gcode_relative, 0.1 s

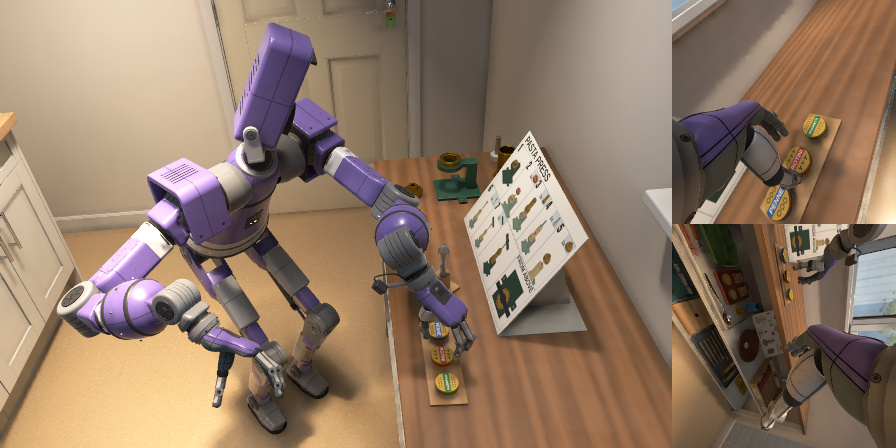R 537 -369 103, 57 -40 -72, 57 82 0, 96, tips 15 -12 123, 21 106 124, 4 106 125, -13 107 122. L 700 1 69, 0 1 -100, -98 -19 0, 59, tips 15 -10 124, 24 -84 126, 6 -84 125, -10 -40 66. Base. Camera 1200 -644 1014, -62 50 -61, 68 73 -9

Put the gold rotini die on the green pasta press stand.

T2 G91 G1 X0.2 Y0.3 Z-6.6 A-0.2 B0.1 C0.0 S59.7
